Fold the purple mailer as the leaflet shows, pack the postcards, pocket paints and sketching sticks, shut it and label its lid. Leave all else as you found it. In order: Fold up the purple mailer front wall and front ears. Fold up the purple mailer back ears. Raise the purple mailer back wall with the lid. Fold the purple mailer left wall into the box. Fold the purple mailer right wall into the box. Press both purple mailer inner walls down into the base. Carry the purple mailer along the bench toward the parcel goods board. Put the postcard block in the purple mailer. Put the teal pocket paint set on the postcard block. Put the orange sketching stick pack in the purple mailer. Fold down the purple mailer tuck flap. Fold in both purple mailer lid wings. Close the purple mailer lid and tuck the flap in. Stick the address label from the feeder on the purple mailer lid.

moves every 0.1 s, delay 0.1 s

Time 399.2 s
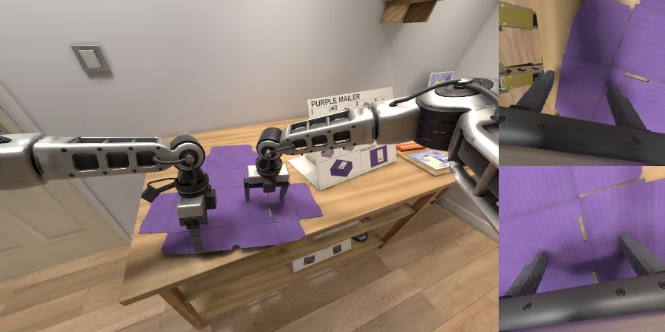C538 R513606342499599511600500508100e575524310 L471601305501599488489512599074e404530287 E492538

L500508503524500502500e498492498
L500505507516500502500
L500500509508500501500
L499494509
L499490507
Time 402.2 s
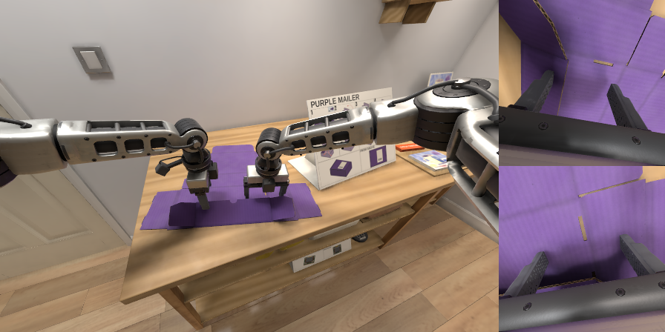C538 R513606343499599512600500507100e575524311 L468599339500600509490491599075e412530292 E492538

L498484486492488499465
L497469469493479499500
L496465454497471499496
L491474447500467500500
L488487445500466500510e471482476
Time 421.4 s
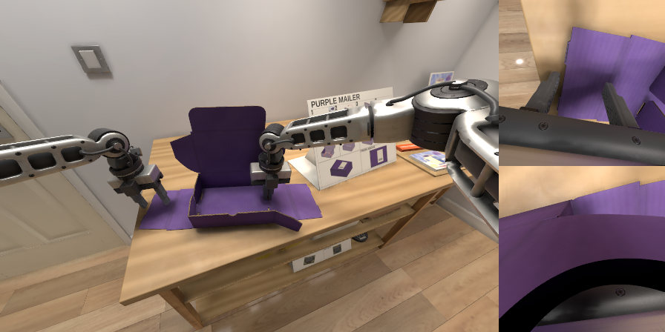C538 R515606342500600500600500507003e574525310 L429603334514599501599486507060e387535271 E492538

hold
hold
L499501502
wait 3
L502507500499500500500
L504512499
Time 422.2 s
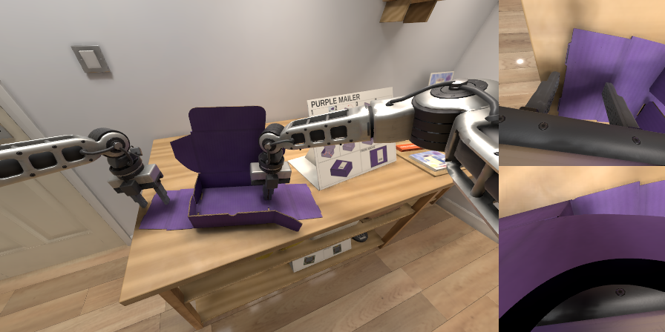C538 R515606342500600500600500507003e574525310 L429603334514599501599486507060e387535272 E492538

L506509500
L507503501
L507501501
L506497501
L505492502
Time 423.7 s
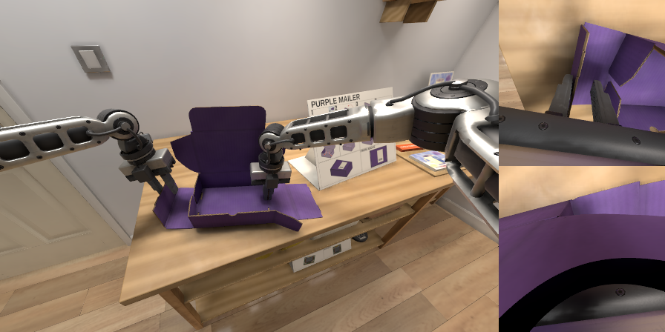C538 R515606342500600500600500507003e574525311 L444592335518598501598482508027e393531278 E492538

L523512503499500509500e523496520
L522516502499500507500e521499517
L516515502500500503496e514503511
L497503501500500498500
L477490499500500494477
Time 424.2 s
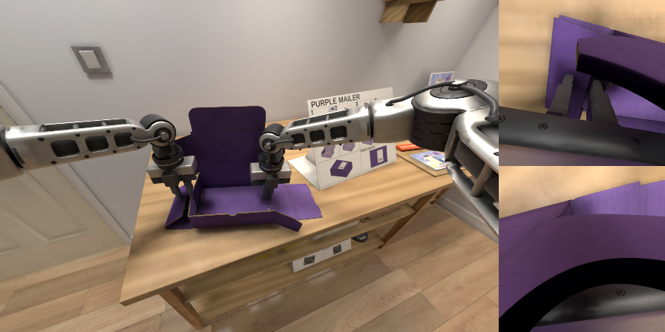C538 R515606342500600500600500507003e574524310 L454598335506600500600494508023e400531284 E492538

L464488498501500492500
L462497498500500492500
L474505498500500495500
L490508500
L500507500499500499500
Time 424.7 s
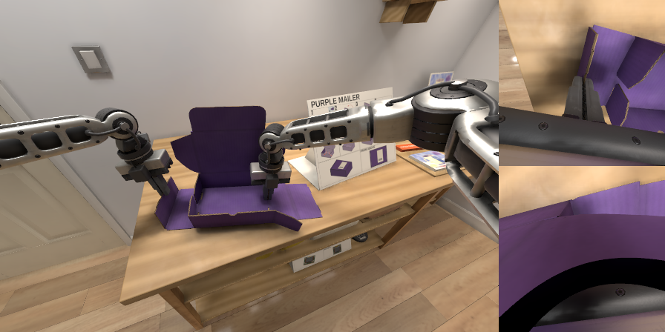C538 R516606342500600500600500507003e574525311 L439592335517599502598483508002e390531274 E492538

hold
hold
hold
L504495501499500500500
L508483501499500502500
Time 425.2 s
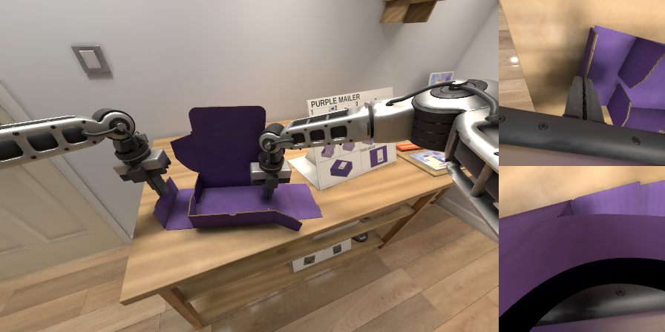C538 R515606342500600500600500507003e574525311 L439591334516599502598484508002e390530274 E492538

L515473502499500503500
L521471503499500503500
L529474503499500504500e520482516
L530480504499500506500e523481516
L511499502499501507500e514492510
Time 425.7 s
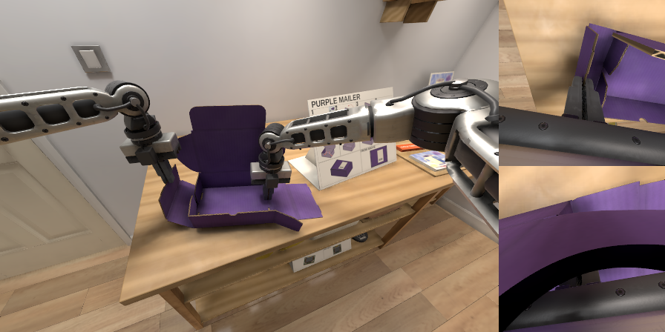C538 R515606342500600500600500506003e574525311 L449578335504600500600496508003e399521281 E492538

L489516500500501506540
L485517500500500503540
L493508501500500501540
L500502501500500500533
hold
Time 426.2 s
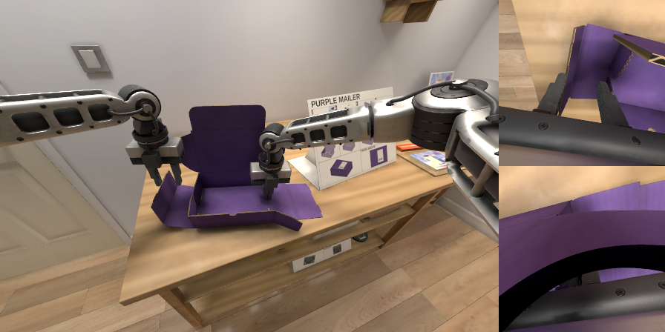C538 R515606342500600500600500507003e574524310 L445583335498600500600502508043e399522281 E492538

hold
hold
hold
L501502501500500496516
L506513501501500479500
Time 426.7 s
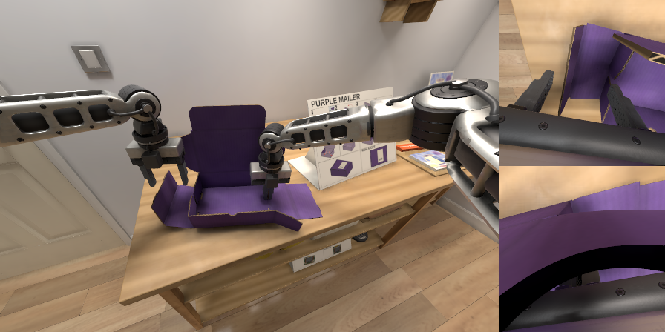C538 R515606342500600500600500507003e574524310 L445583335500600500600500508092e398523281 E492538

L510524501502500462500
L506530501503500455500
L502529502504499458500
L508519503503499468500
L518505503502499479500
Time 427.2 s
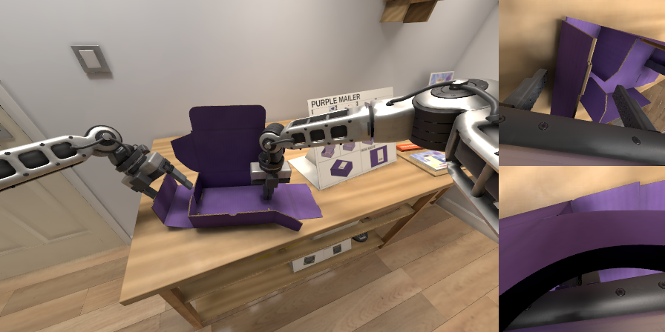C538 R515606342500600500600500507003e575524310 L449595335564577504577436506092e385544268 E492538

L523488503501500489500
L521477502e503492506
L522475502e504487508
L522482502500500501500e505491508
L520494502502500502500e505495507
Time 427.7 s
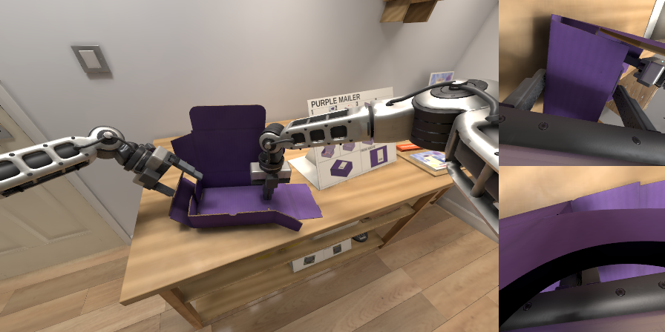C538 R515606342500600500600500507003e574525310 L461586336570571505571430506093e387542270 E492538

L517503502503500503473
L510505501502500502500
hold
hold
L508499501502500500490
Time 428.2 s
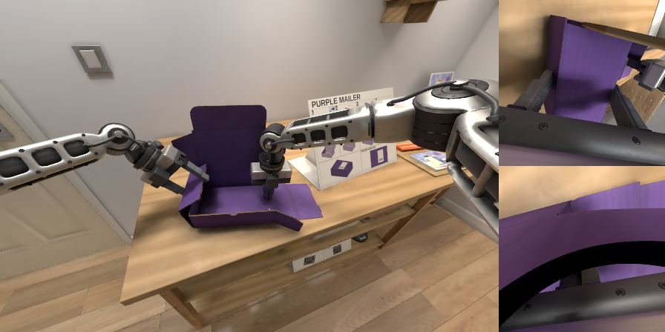C538 R516606342500600500600500507003e575525310 L463587336566575507575434504076e388541272 E492538

L511505500507499515490
L512512499514498530490
L511515499517497532490
L508518499515497528490
L505521500509496526490
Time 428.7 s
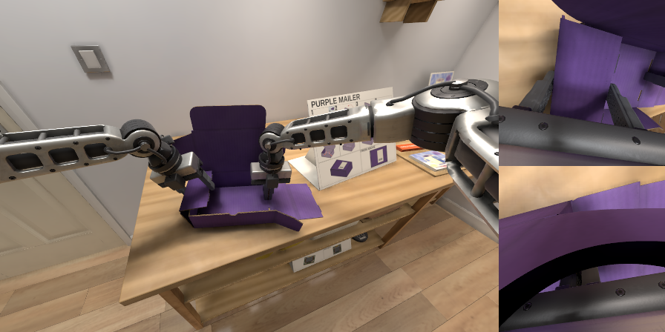C538 R516606342500600500600500507003e574525311 L465593336521593529597477503068e396529280 E492538

L501524500505495525490
L492526500510494521490
L483529500516494516490
L475529498511495511490
R499509500 L469527496502495508500e496506498
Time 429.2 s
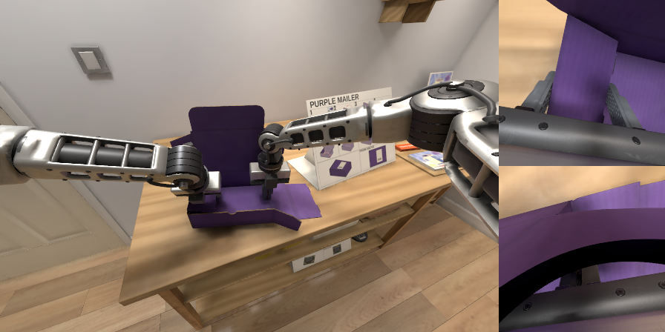C538 R514606342500600500600500508003e573525311 L464600336491587549599505509061e405528287 E492538

R502509500 L481512501500496504490
R505509501 L486505501499497503460
L490501501500499500460
L495500502501500497490
L501502502501502497491
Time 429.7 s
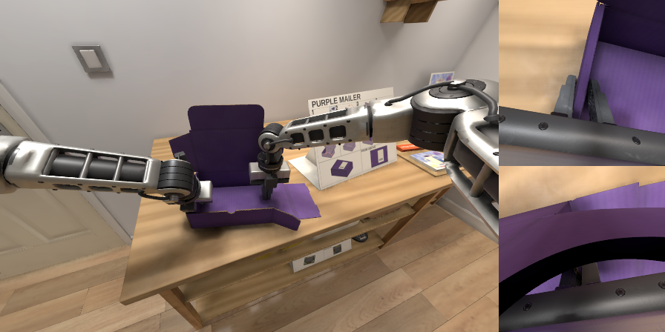C538 R515606342499600500600501508003e574525311 L461602336492587549599503510025e403527285 E492538

L501502501501502497490
L500501501501501497483
hold
hold
R500501501500500500500 L501501501500500500495
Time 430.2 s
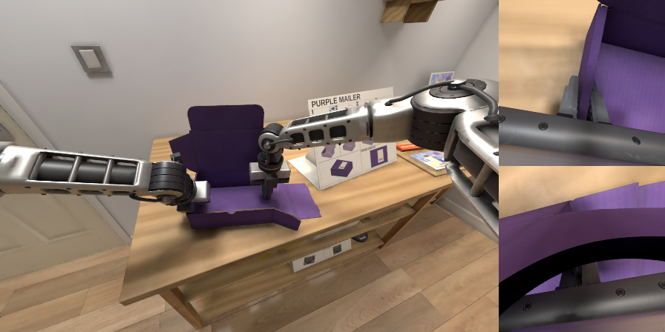C538 R515606342500600500600500508003e574525311 L460603336496587550600500508010e400528283 E492538

hold
hold
hold
hold
hold
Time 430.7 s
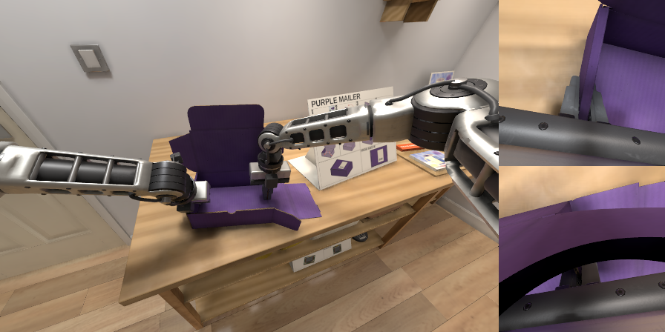C538 R515606342500600500600500508003e574524310 L460603336496587550600500508009e400528283 E492538

hold
hold
hold
R500505501 L502500500500501499500
R500509501499501501500 L503499500
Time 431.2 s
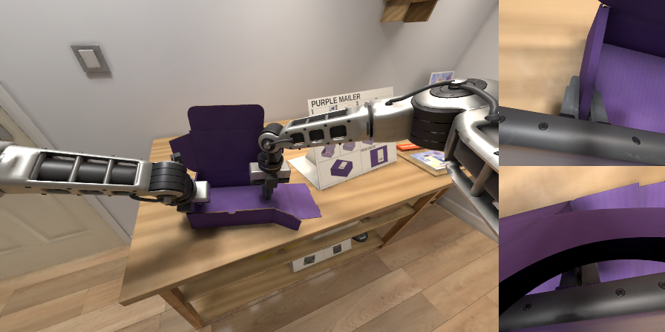C538 R515606342500600500600500508003e574524310 L460603336496587550600500508009e400528283 E492538

R501510501
hold
hold
R500510501499501500490 L503507500
R500509501499501500515 L503513500
R500505501 L503517500
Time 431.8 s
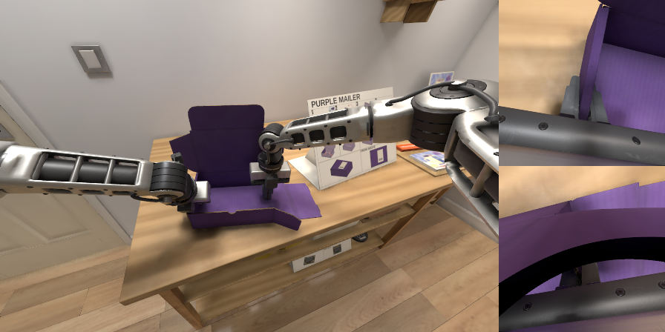C538 R515606343500600500600500508002e574525311 L460603336496586550600500508009e400529284 E492538

R500501501 L503521500
R503500502 L502521500
L502520500498501499515
hold
R500501502500500500500 L501517500
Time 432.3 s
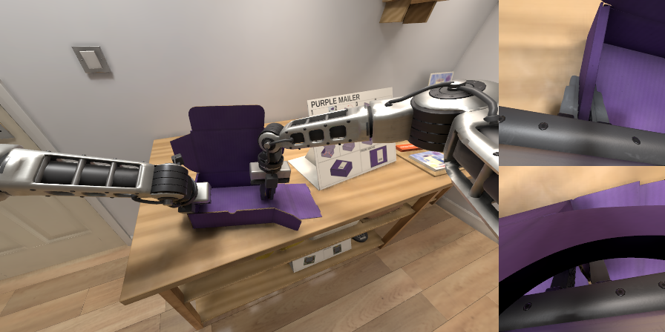C538 R515606342500600500600500507018e574525311 L461604336497587549600499507024e400529284 E492538

hold
R501500501
R501496498 L496515502502497505500
R501493493 L493516501502495509500
R503492483 L493518501502495509500
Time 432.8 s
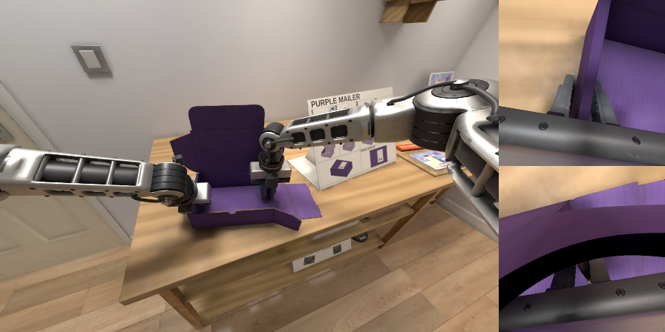C538 R515605341500600500600500507018e575523310 L460604336495588548600501508024e402529285 E492538

R508494476500500500482 L494519501502495508500
R525496479 L495520501
R542499487 L497518502
R553502490e544497477 L499513502503499501500
R553505486 L502507502503500498500
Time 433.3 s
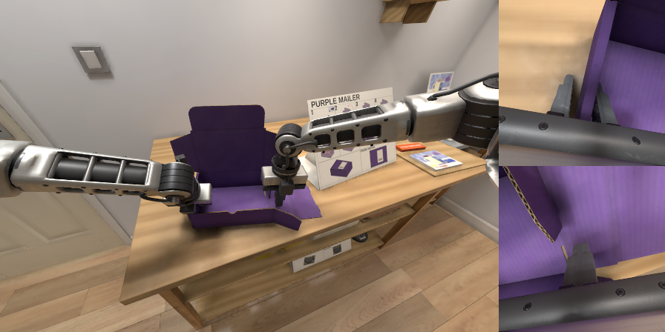C538 R528602331499600501600501507000e592521302 L459605336489588547599507511024e403529286 E492538

R536504472 L504504502503501496500
R516501457 L505503503504503495484
R498500451 L502504502503502497500
R487501453e499496500
R479501465 L499505501502499501497
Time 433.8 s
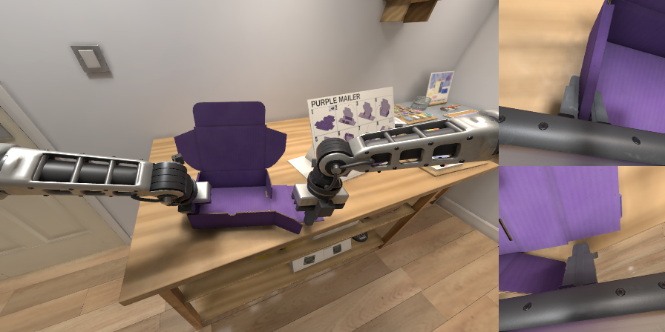C538 R539603311499600500600501507000e604520294 L461604336498588548600498507010e400529283 E492538

R473501481
R471501500
R475502514
R491502525
R506501528
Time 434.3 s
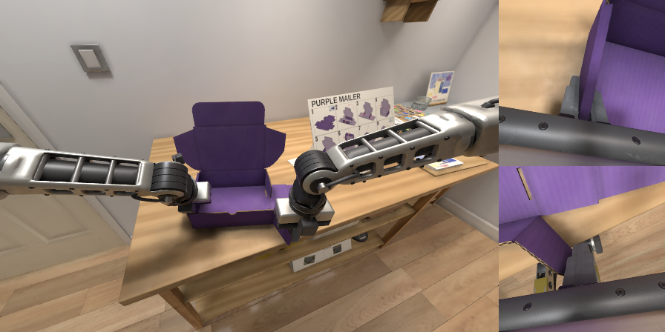C538 R527603308500600500600500508000e593520301 L461603335497587548600499507009e401529284 E492538

R509500519
R504500507
hold
hold
hold
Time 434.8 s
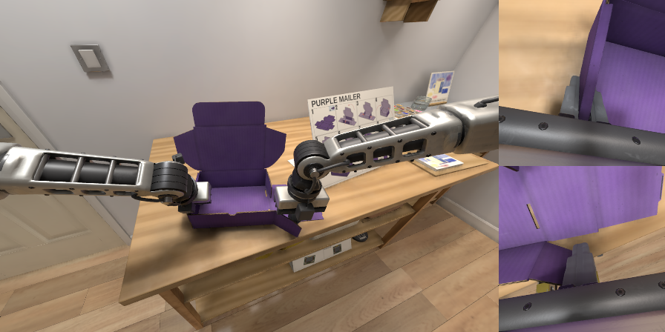C538 R530603314500600500600500507000e595520300 L461603336497587548600499507009e400529284 E492538

R501501514
R502501528e493500504
R496501533e489500507
R489501531e483501510
R481501526
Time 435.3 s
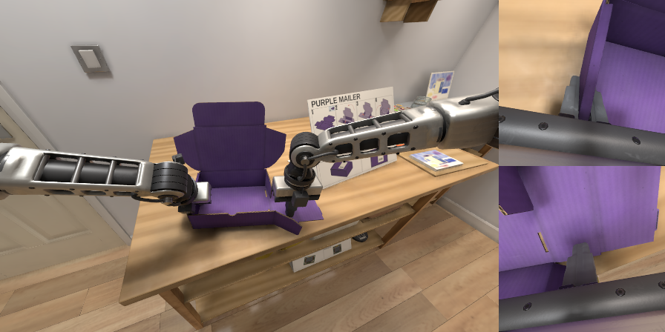C538 R528603327500600500600500507000e590521303 L461603336497587548600499507009e400529284 E492538

R475500522
R470500514
R468500506
R468500497
R470500490
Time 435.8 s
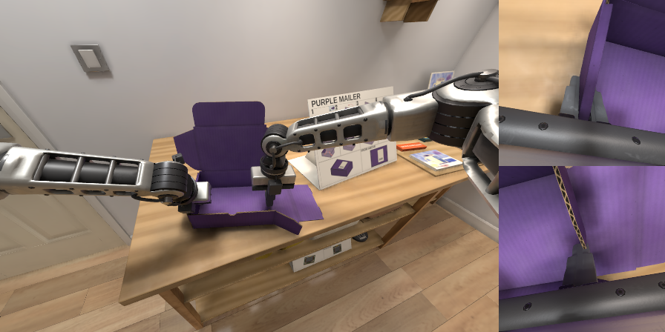C538 R512603332500600500600500508000e576522309 L461603335497587548600499507009e400529284 E492538

R475500485
R481500481
R488501482
R493500488e496494500
R503497504
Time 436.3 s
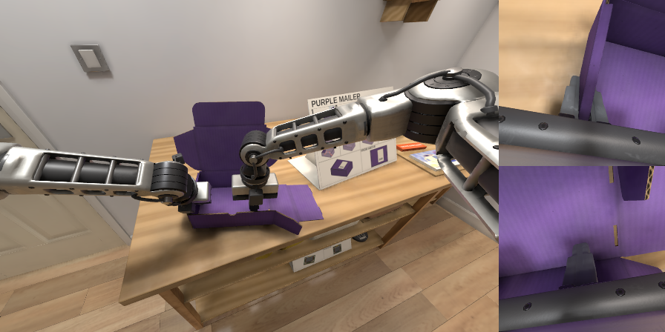C538 R503603324500600500600500507000e569521311 L461604336497587548600499507009e400529284 E492538

R512495519
R523497525
R531500521
R535501511
R535500504500500500512
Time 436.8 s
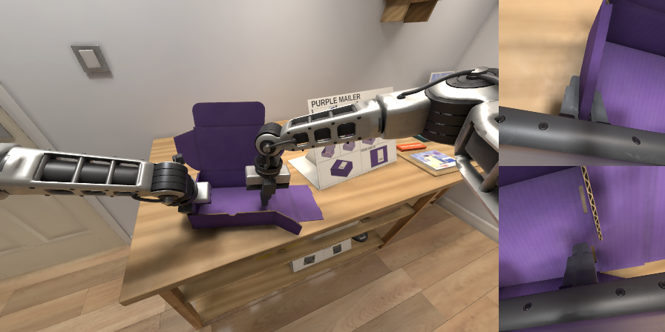C538 R516602333499600500600501507000e579521308 L461604335497587548600499507009e400529284 E492538

R531499505
R528499510500500500524
R535499513
R545498514500500500520e527499485
R550498514499500503500
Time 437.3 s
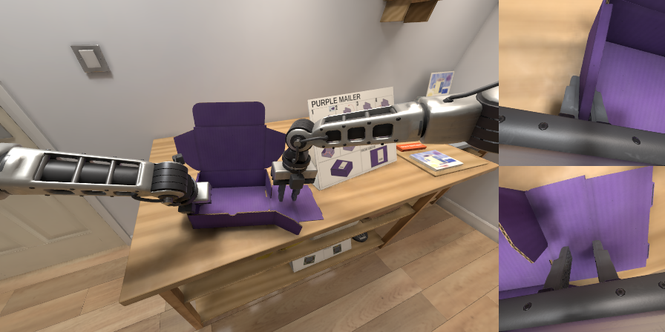C538 R535601338499600500600501507050e593522302 L461604336497587548600499507009e400529284 E492538

R547499513499500506500
R530500507
R510500503
hold
R499501501500500500500
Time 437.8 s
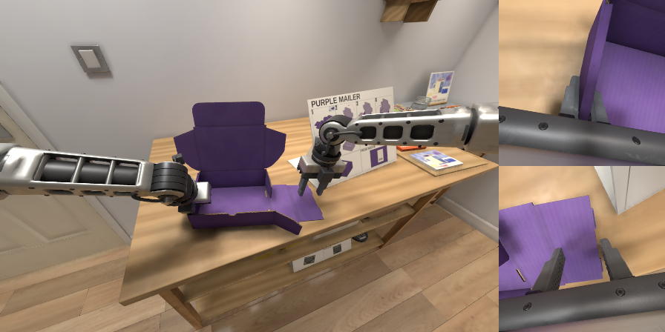C538 R548600341493600499599507508050e602523295 L461604336497587548600499507009e401529284 E492538

R500501500
hold
R501500497500500499466
R505501480500501496500
R507503461501502494461
R501504449501501495500e515495485
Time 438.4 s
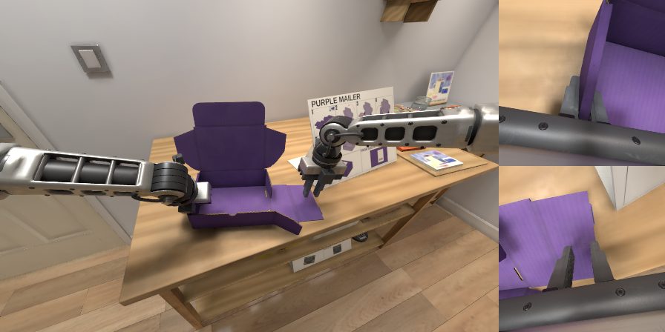C538 R550601335497600499600503507001e606523292 L461604335497587548600499507009e401529284 E492538

R492505446e510497489
R488504450e506500493
R486503455e503501497
R477502456e492498508
R468501457
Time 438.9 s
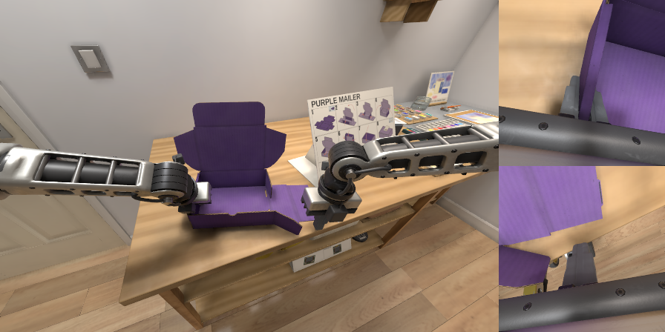C538 R544603309500600501600500506000e608522290 L461604336497587548600499507009e400529284 E492538

R464501473
R465501492
R471502509
R480501519
R496501526
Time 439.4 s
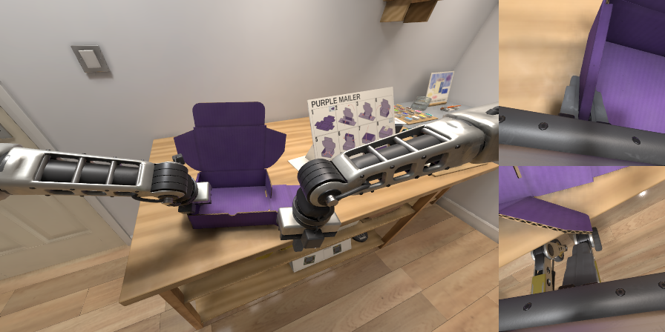C538 R527603302501600500600499506000e593521302 L461604335497587548600499507009e401529284 E492538

R509500528
R514501529e509499494
R511500529
R505500530
R499500530
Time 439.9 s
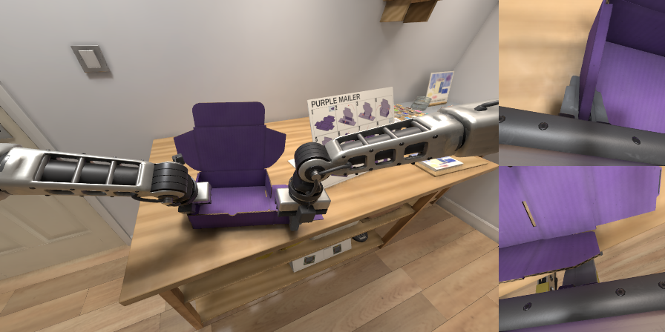C538 R531603316500600500600500506000e596522300 L461604336497587548600499507009e401529284 E492538

R491500529
R485500526
R479500522
R475501517
R472501510
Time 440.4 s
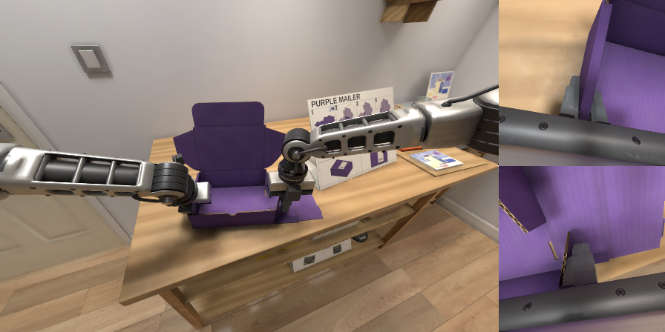C538 R524603330500600500600500506000e585523306 L461604336497587548600500508009e401529284 E492538

R470500504e474499510
R470500496e475496508
R472500490
R476501485
R481501482
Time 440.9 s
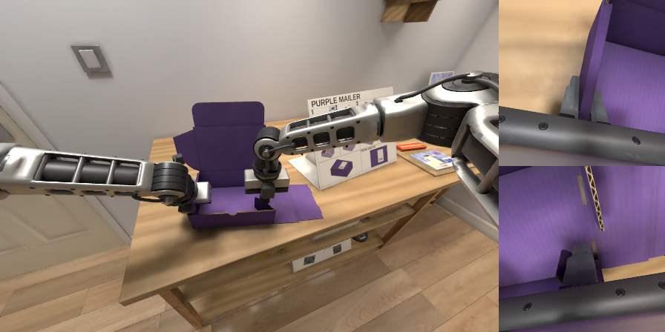C538 R508603328500600500600500506000e573522310 L461604336497587549600500507009e401529284 E492538

R487500482
R493499487
R503497504
R513495520
R524497524
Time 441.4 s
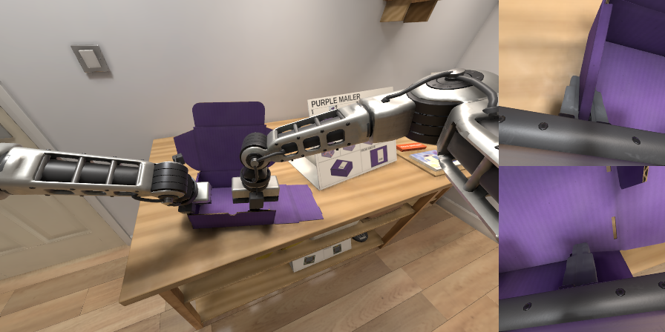C538 R506602325500600500600500506000e572522310 L461604336497587549600499507009e401529284 E492538

R531499520
R535500511
R535500503500500500512
R531500504
R528499510500500500524e518497491
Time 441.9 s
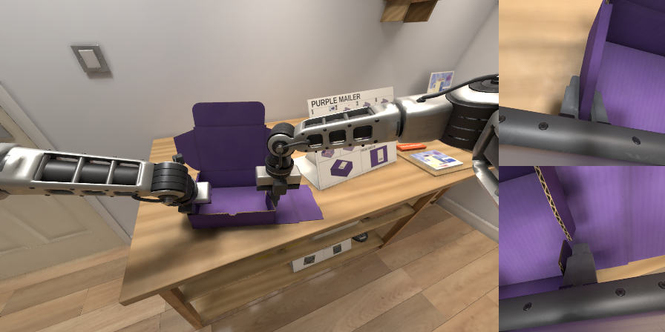C538 R522601332500600500600500506012e586523305 L461604336497587549600499507009e400529284 E492538

R535498513
R545498513500500500520
R551499512500500503500
R548499511499500505500
R530499507499500504500
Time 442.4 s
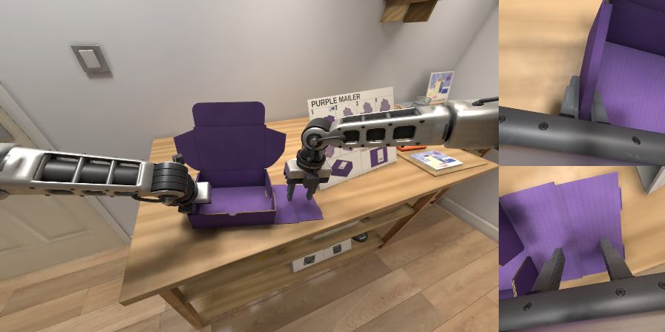C538 R544600338496600500600504506050e603524295 L461604336497587549600499507009e401529284 E492538

R510500503
hold
hold
hold
hold
hold
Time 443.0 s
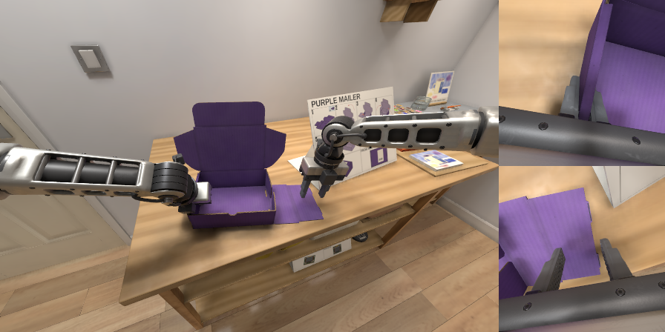C538 R549600339494600499600506506050e604524294 L461604336497587549600499507009e401529284 E492538

R499500501
hold
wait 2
R499510501500501501500
R499519501
R499518501500500501500
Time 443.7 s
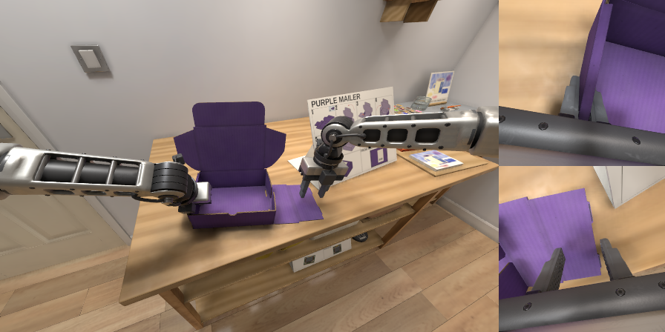C538 R549603339493600499600507505050e604526295 L461604336497587549600499507009e401529284 E492538

R498511501
R495505500
R492504500
R491503499
R492502499500500501500
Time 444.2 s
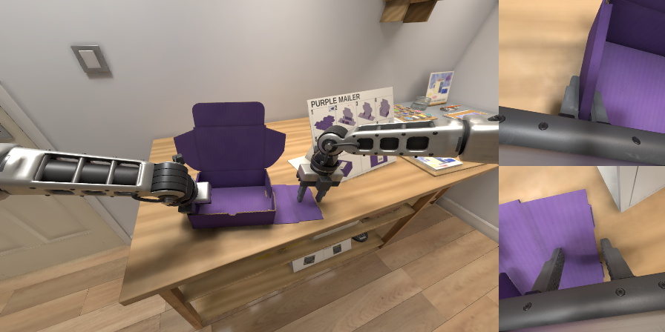C538 R548606340494600500600506506051e602527296 L461604336497587549600499507009e400529284 E492538

R495500500500500497500e494494504
R495497500501500492500
R494494499501500487500
R494493499500500484500
R493492499500500483500
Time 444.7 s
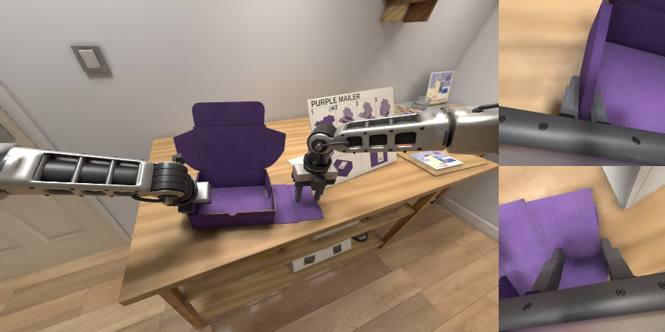C538 R547605339510599501599490505052e594523301 L461604335497587549600500507009e400529284 E492538

R493492499501500483500
R492492499502500483500
R491493499501500482500
R491493499500500482500
R492495499500500486500
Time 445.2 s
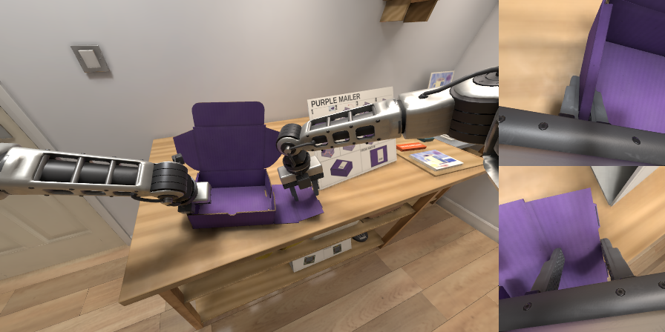C538 R545600339544590503590456505052e576519309 L461604335497587549600500507009e400529284 E492538

R497499499500500505500
R503503500499500525504e545499484
R508507500498500534500
R509508501498500535509
R507508501498500532500
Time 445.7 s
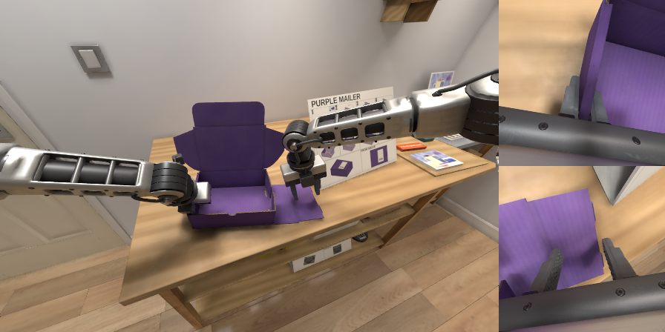C538 R547601339519598501598481505060e596522300 L461604336497587549600499507009e400529284 E492538

R502507501498500527500
R500504500499500516500
R500501501500500506500
hold
hold
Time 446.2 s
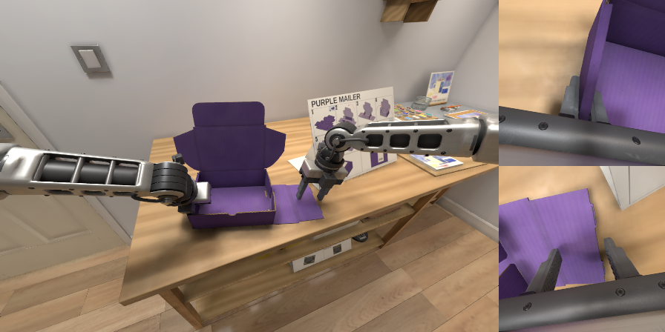C538 R548603339486599500599514506060e606527293 L461604336497587549600499507009e400529284 E492538

R499506499
R497510499
R494508499499499500500
R492503500
R492500500
